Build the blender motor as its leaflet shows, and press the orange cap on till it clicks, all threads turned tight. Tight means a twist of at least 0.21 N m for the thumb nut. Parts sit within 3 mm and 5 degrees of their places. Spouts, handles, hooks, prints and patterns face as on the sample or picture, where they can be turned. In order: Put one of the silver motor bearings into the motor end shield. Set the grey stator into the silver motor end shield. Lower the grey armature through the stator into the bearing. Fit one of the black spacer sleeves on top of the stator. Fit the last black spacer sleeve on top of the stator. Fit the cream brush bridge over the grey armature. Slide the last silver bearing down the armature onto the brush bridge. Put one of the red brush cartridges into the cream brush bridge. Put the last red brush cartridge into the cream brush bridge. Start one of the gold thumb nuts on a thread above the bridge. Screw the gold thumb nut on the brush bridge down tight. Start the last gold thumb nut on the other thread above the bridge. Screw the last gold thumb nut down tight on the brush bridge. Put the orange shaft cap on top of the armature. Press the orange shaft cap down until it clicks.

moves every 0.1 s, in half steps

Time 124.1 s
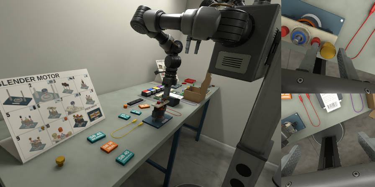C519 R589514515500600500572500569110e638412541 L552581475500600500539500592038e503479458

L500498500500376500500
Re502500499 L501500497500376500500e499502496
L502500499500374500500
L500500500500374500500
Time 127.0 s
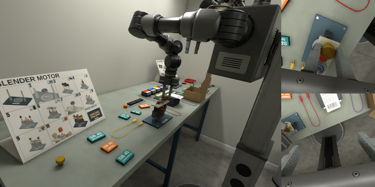C519 R589514515500600500572500569110e638412541 L552581475500600500589500454027e501485455

hold
L499500498500508500500
L499500498500524500500
L499500498500552500500
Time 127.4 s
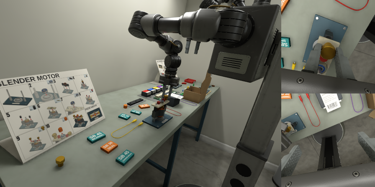C519 R589514515500600500572500569110e638412541 L552581475500600500586500449027e501485455

L499500498500584500500
Re501500502 L500500500500610500500e503492503
L500500500500620500500
L500500500500622500500
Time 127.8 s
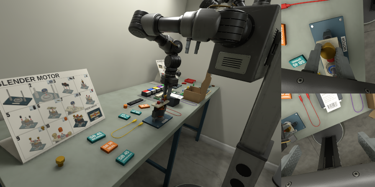C519 R589514515500600500572500569110e638412541 L552581475500600500538500407027e501484455

L500500500500620500500
L500500500500620500500e501490504
L500500500500620500500
L500500500500622500500
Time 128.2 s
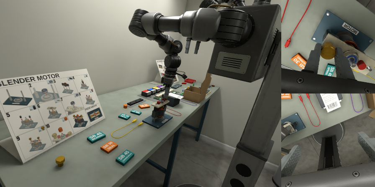C519 R589514515500600500572500569110e638412541 L552581475500600500459500409027e502483456

L500500500500620500500
L500500500500620500500
L500500500500622500500e502492506
L501500502500622500500
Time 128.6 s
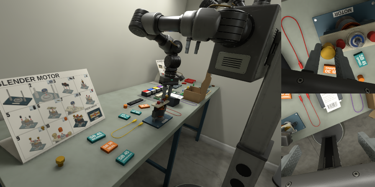C519 R589514515500600500572500569110e638412541 L552581474500600500410500457027e502483456

L501500502500620500500
L501500502500620500500
L501500502500622500500e504494505
L501500502502622499500
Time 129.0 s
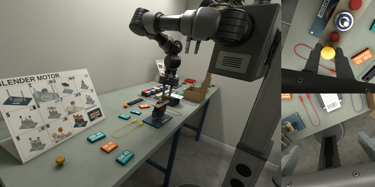C519 R589514515500600500572500569110e638412541 L552581474500600500411500545027e502482456

L503500501502622499500
L503500501502622499500e504494505
L503500501500622500500
L503500501500622500500
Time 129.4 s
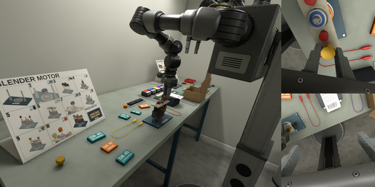C519 R589514515500600500572500569110e638411541 L551581475500600500471500596027e503480457

L503500501502620499500
L503500501502622499500e503492503
L502500499500622500500
L502500499500610500500
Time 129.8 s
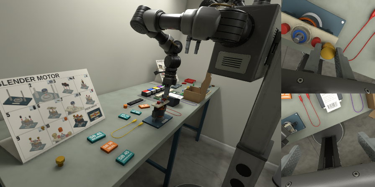C519 R589514515500600500572500569110e638412541 L552581475500600500550500587027e503479458

L502500499500586500500
L502500499500558500500
L502500499500528500500
hold
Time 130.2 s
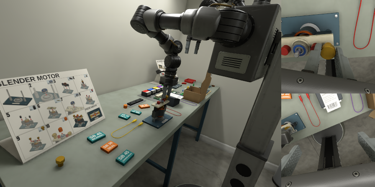C519 R589514515500600500572500569110e638412541 L552581475500600500582500558027e504479458

hold
hold
L502500499500494500511
L502500499500482500500
L502500499500452500500
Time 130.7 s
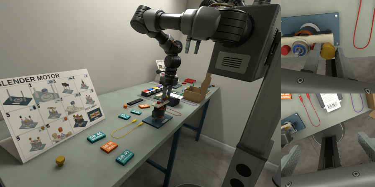C519 R589514515500600500572500569110e638412541 L552581475500600500579500561036e503479458

L500500500500420500500
Re502500499 L500500500500394500500e497502497
L499500498500382500500
L499500498500376500500
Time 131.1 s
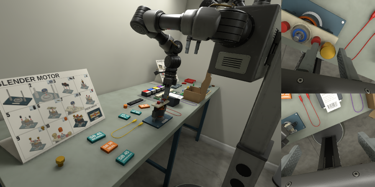C519 R589514515500600500572500569110e638412541 L552581475500600500538500592038e503480457

Re500502500 L500500500500374500500e497504497
L500500500500372500500
L500500500500376500500
L500500500500376500500
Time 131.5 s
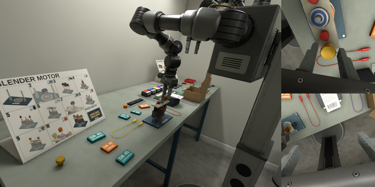C519 R589514515500600500572500569110e638412541 L552581475500600500448500585038e502481457

L500500500500374500500e500504500
L500500500500372500500
L500498500501374502500
L502500499500374500500
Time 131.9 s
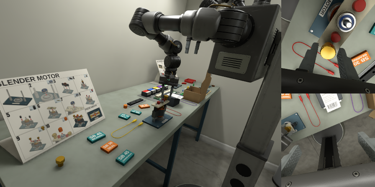C519 R589514515500600500572500569110e638412541 L552581475500600500402500518038e502482456

L502500499500376500500e501502502
L500500500500376500500
L500500500500376500500
L500500500500374500500
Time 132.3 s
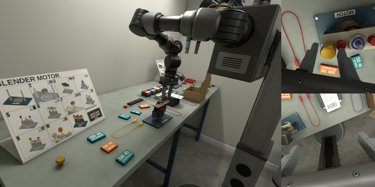C519 R589514515500600500572500569110e638412541 L552581475500600500420500440038e502483456

L500500500500372500500e497506499
L500500500500374500500
L500500500500374500500
L500498500500376500500e497502499
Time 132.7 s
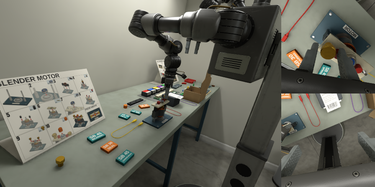C519 R589514515500600500572500569110e639412541 L552581475500600500492500400038e501485455

L500500500500374500500
L500500500500374500500
L502500499499376498500e499502498
L500500500500396500500
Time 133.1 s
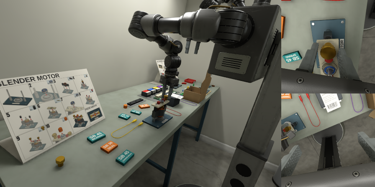C519 R589514515500600500572500569110e638412541 L552581475500600500568500427038e501485455

L499500498500422500500
L502500499500458500500
hold
L500500500
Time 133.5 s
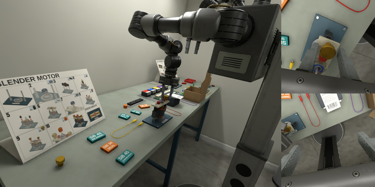C519 R589514515500600500572500569110e638412541 L552581475500600500590500456038e501485455

hold
hold
L500500500500500500462
hold
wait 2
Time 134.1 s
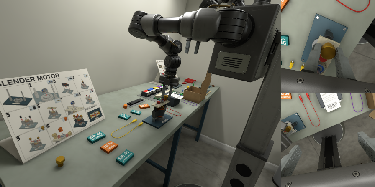C519 R589514515500600500572500569110e638412541 L552581475500600500590500456027e501485455

hold
hold
L500500500500508500500
L500500500500522500500
L500500500500550500500
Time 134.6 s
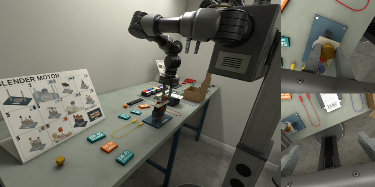C519 R589514515500600500572500569110e638412541 L552581475500600500587500451027e501485455

L500500500500584500500
L500500500500608500500
Re502500499 L500500500500620500500e504490505
L500500500500620500500
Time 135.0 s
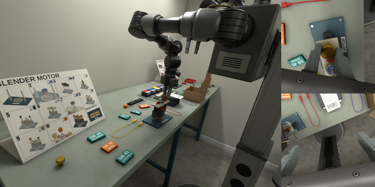C519 R589514515500600500572500569110e638412541 L552581475500600500540500408027e501485455

L500500500500622500500
L500500500500622500500
L500500500500622500500
L500500500500620500500e503490507
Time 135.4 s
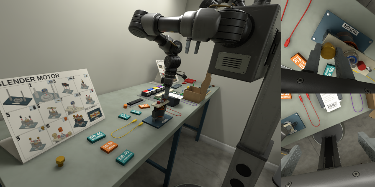C519 R589514515500600500572500569110e638412541 L552581475500600500461500408027e501484455

L500500500501622502500
L500500500501622502500
L500500500500622500500
L500500500500620500500
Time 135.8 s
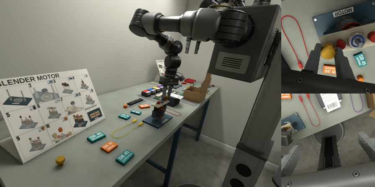C519 R589514515500600500572500569110e638412541 L552581475500600500406500465027e502483456

Re501500502 L501500502500620500500e503492503
L501500502500622500500
L501500502500624500500
L501500502500624500500
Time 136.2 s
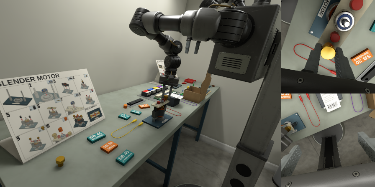C519 R589514515500600500572500569110e638412541 L552581475500600500410500543027e502482456

L501500502500622500500e504494505
L503500501500622500500
L503500501500620500500
L503500501500622500500e504492505
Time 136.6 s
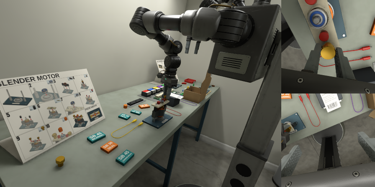C519 R589514515500600500572500569110e638412541 L552581475500600500469500595027e503481457

L502500499500622500500
L502500499500622500500
L502500499500622500500
L502500499500610500500e504492505
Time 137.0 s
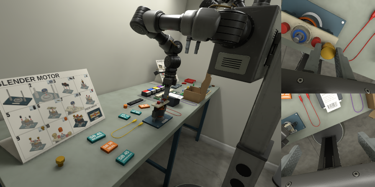C519 R589514515500600500572500569110e639412541 L552581475500600500539500592027e503480457

L502500499500588500500
L502500499500558500500
hold
hold
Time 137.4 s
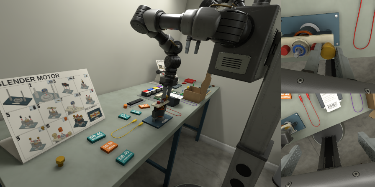C519 R589514515500600500572500569110e638412541 L552581475500600500581500559027e504479458

hold
L502500499500494500511
L502500499500484500500
L502500499500452500500
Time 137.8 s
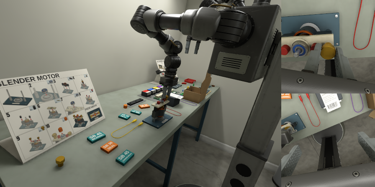C519 R589514515500600500572500569110e638412541 L552581475500600500579500561029e504479458

L502500499500420500500
L500500500500394500500
Re500498500 L498500501500382500500e497502497
L498500501500376500500
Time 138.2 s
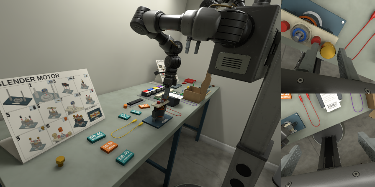C519 R589514515500600500572500569110e638412541 L552581475500600500528500596038e503480457

L500500500500374500500
L502500499500374500500
L501500497500376500500e499504498
L500500500500376500500
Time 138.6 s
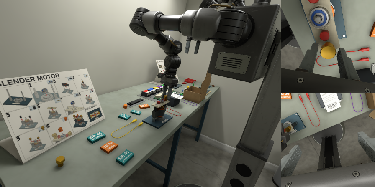C519 R589514515500600500572500569110e638412541 L552581475500600500447500585038e503481457

L500500500500376500500
L500498500500374500500
L500500500500374500500e500502500
L500500500500376500500
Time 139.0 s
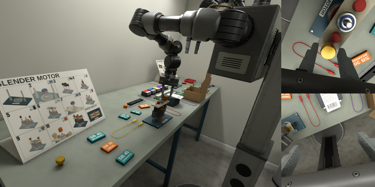C519 R589514515500600500572500569110e638412541 L552581475500600500402500518038e502482456

L500500500500374500500
L500500500500374500500
L500500500500374500500
L500500500500374500500e501500502
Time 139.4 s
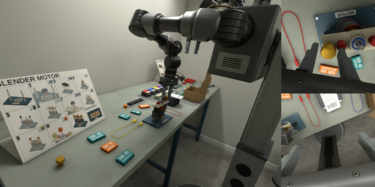C519 R589514515500600500572500569110e638412541 L552581475500600500421501439038e501484455

L499500498498374501500
L500498500498376501500
L502500499500376500500
L500500500500374500500
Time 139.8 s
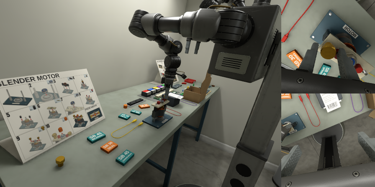C519 R589514515500600500572500569110e639412541 L552581475500600500492500400038e501484455

L500500500500374500500e497502499
L500500500500376500500
L500500500500380500500
L502500499500398500500
